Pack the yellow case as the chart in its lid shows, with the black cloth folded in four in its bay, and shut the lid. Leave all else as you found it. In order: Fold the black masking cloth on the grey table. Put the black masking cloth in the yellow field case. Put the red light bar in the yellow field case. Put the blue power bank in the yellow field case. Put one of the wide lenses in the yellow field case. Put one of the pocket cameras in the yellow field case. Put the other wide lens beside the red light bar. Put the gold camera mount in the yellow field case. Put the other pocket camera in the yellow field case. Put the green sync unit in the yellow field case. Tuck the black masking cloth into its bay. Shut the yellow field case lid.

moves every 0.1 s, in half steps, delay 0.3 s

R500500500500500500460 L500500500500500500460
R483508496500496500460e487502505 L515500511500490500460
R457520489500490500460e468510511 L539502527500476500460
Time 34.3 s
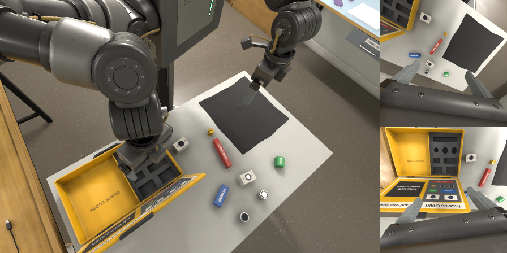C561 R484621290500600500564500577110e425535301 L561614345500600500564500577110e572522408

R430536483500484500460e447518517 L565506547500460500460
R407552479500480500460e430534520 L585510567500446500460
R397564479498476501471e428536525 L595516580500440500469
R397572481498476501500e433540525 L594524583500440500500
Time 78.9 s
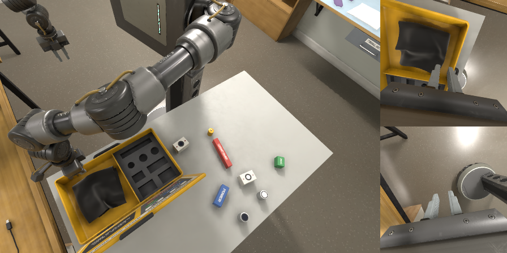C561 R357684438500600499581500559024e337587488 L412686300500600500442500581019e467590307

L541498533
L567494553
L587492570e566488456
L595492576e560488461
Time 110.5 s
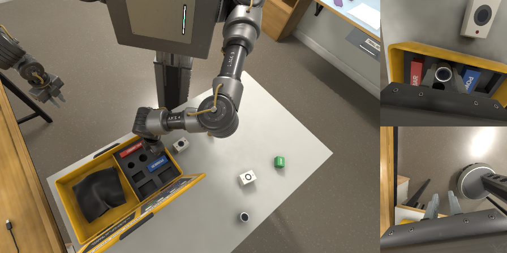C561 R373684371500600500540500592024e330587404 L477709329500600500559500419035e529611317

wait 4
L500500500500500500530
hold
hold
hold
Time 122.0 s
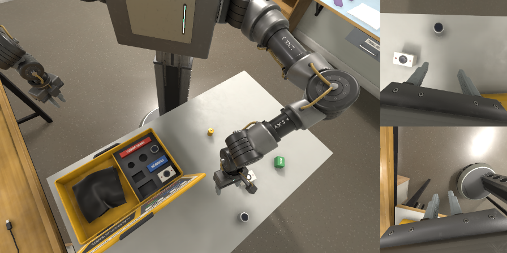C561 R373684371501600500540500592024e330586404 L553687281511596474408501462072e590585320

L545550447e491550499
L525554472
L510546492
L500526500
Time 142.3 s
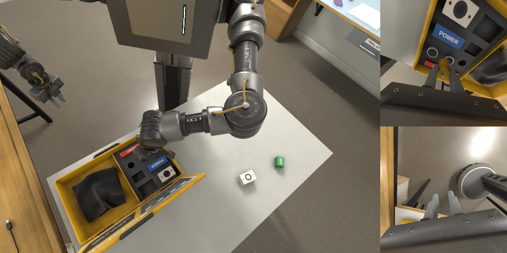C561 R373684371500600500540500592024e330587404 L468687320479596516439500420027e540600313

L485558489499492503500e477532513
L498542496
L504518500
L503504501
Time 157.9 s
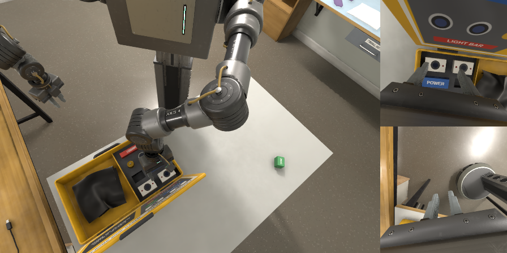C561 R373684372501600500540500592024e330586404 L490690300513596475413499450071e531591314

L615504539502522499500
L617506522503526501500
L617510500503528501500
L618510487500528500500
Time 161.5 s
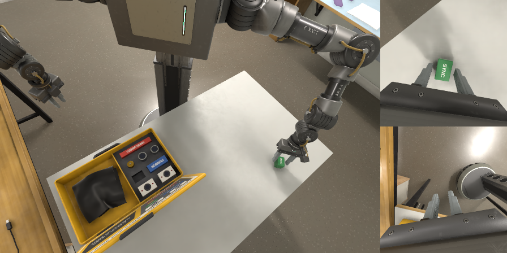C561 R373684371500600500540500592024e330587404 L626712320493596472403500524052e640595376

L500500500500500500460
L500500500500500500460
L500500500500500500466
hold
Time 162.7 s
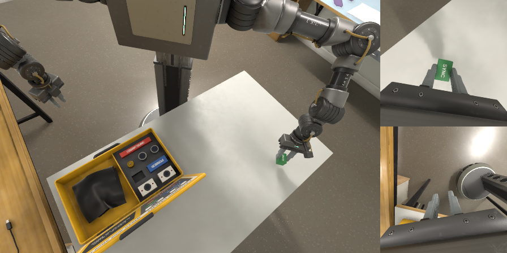C561 R373684371500600500540500592024e330587404 L621699321493595471403500525033e643592385

L371500492500508500500
L375500495500508500500
L374496497501510502500
L373494495503512501500
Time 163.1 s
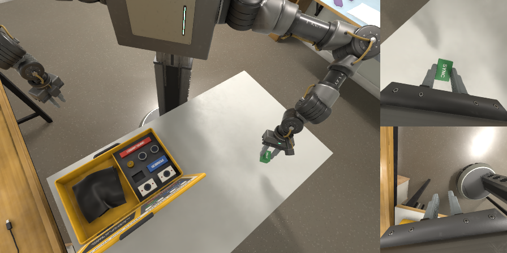C561 R373684371500600500540500592024e330587404 L597694320492596473405500530033e640592375

L373494495502512499500e420510388
L373492495502514499500e410506390
L374486497500516500500e400504398
L376482503500520500500e391498406
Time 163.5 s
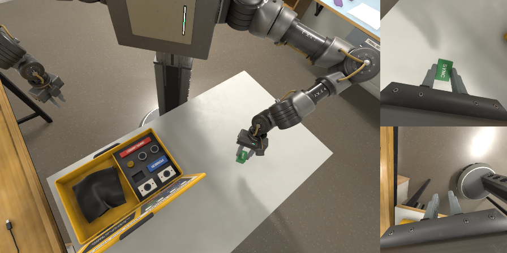C561 R373684372500600500540500592024e330587404 L573693319490596473407500536033e629596353

L375478501500524500500
L377478494500526500500
L377482483501524502500
L378488476501522502500
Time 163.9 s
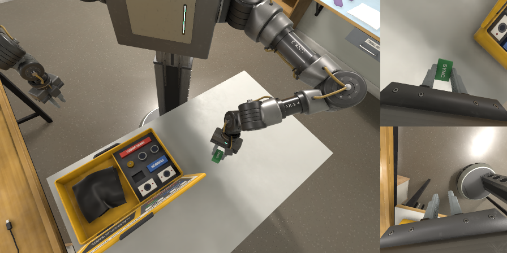C561 R373684371500600500540500592024e330586404 L542690318487596475412500548033e607597331

L380494469500520500500e387494460
L380498465500520500500e388492468
L378498461498518501500
L380500460499516503500
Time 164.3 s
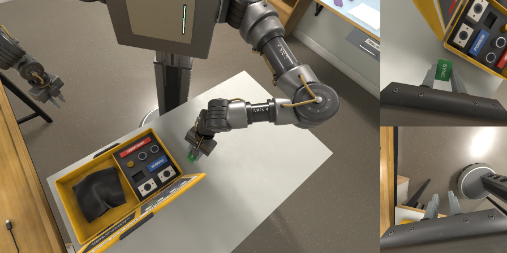C561 R373684371500600500540500592024e330586404 L515687315482596479422499563033e583596318

L382502459499518503500
L385504461496518502500
L395516465496514502500
L414538474499510503500
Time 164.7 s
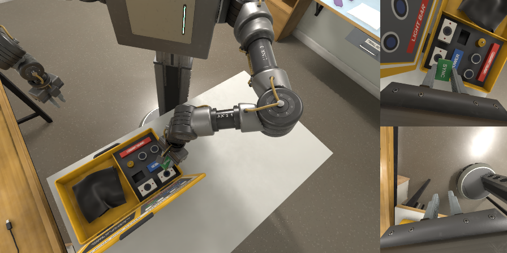C561 R373684371500600500540500592024e330587404 L492687308480596481431500572033e559595312

L442554485499506503500
L468556491498504501500
L490542496
L500520500
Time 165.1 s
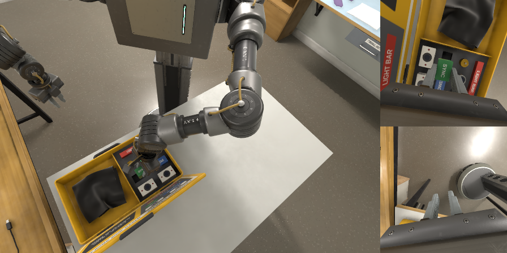C561 R373684371500600500540500592024e330587404 L466691300477596483440499580033e538600313

L503506501
hold
hold
hold
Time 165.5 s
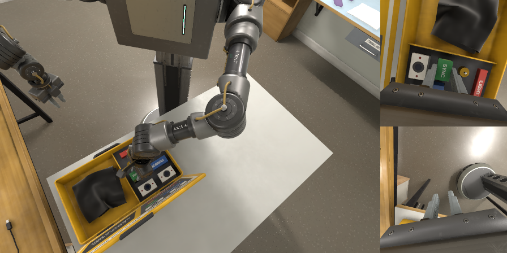C561 R373684371500600500540500592024e330587404 L461700299476596483442500581033e533606315

L502502499
L503506501500498500500
L503510503
L503510501
L502510499
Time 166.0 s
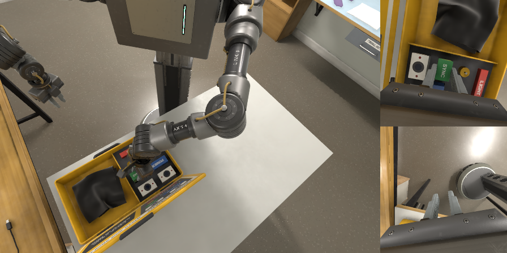C561 R373684371500600500540500592024e330587404 L461700299476596483442500581033e533606315

L500510500
L500512500
L500512500
L501510502
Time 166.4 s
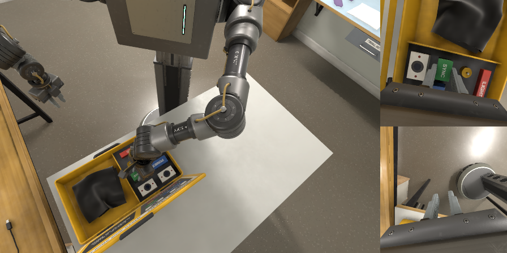C561 R373684371500600500540500592024e330587404 L462702299476596483441500581033e533608316

L501510502
L500510500
L500510500
L500510500
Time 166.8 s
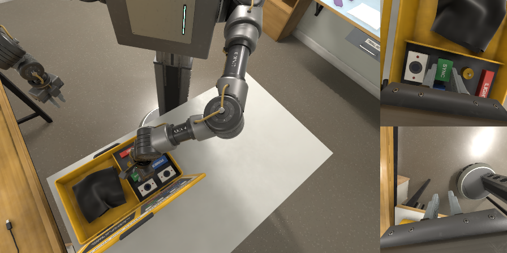C561 R373684371500600500540500592024e330587404 L462705299476596483441500581033e532609316

L502512499
L502510499
L501506502
L500500500
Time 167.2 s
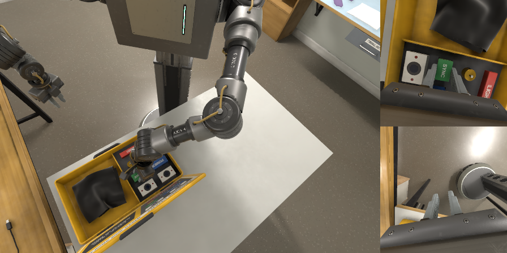C561 R373684371500600500540500592024e330587404 L462707299476596483441500581033e532611317

hold
hold
hold
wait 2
R513500480499504498540 L501500502500500500510
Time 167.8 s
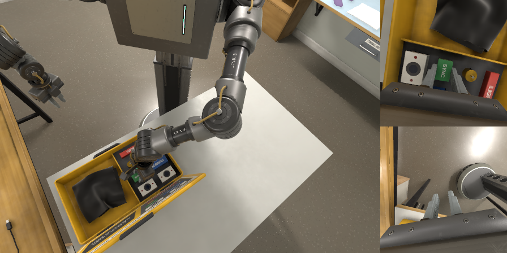C561 R373684371500600500540500592024e330587404 L462708299476596483441500581033e532612317

R528502456497506499540 L503496501
R545504430497510497540 L504472498
R558506409496514495536 L510446498
R566506398494516496500 L534428504
R567504395494516496500e552498399 L564424513502500499500
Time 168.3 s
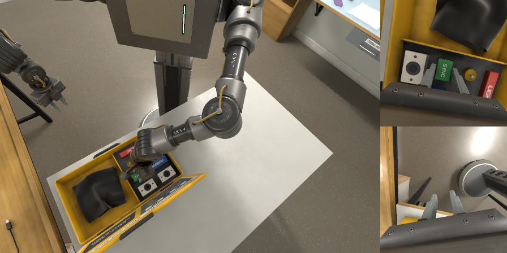C561 R377685365501600498543501590038e332587399 L462708299476596483441500581043e532612317

R569504394493516494500 L593442523
R569504394494516496500 L611468528503500497500
R569504394494518496500 L618482530
R567504395493518494500 L618486530503500497500
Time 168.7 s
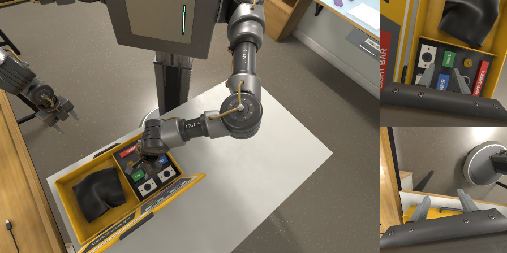C561 R391686343505600494554502584066e341587377 L471692301476596483441500581043e541602313

R566506396495516493500e566510434 L619488527503500497500e606476515
R564506396495516493500e573508436 L619488527503500497500
R566504396493516494500 L619488523503500497500
R566504396493516494500 L620488514503500497500
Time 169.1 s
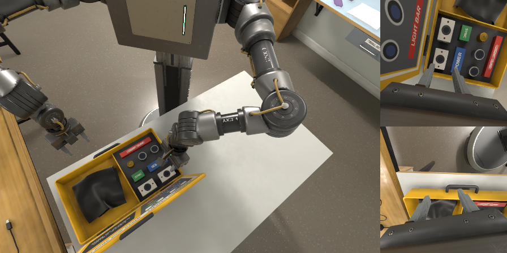C561 R406687320507599490564503576066e355589360 L497688307478596484441500581043e565597313

R567506393493516494500 L622490502505500496500
R566506396493516494500 L619494490504500494500
R563510399495516493500 L613500469506500493500
R556516408495514493500 L604504447506500493500
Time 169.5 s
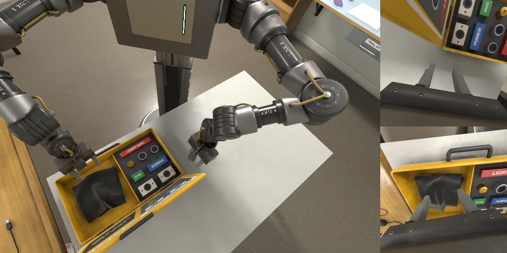C561 R420689297511598486573502568066e372592347 L523685311480597485441500581043e589593320

R538530435496510495500 L594506429507500491500
R518538465 L589506421506500489500e503480501
R503528486 L591500426509500485500e491478493
L591492442510500483500
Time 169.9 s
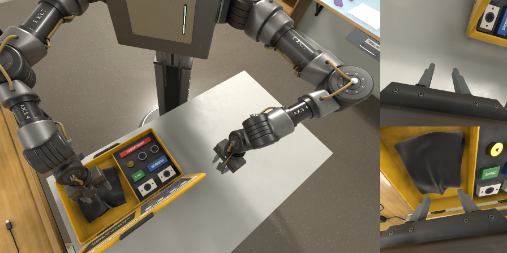C561 R434692276514597482580500560066e392598337 L547686302485598489441500581043e607590330

L579488466511500485500
L560486484510500487500
L533492497505500491500
L511496500
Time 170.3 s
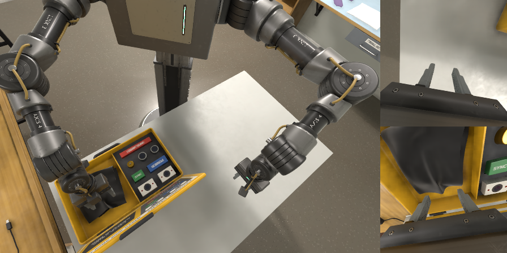C561 R435696273514597481581500559066e400602336 L566685288495600497441500581043e606587330

hold
hold
R498500501
hold
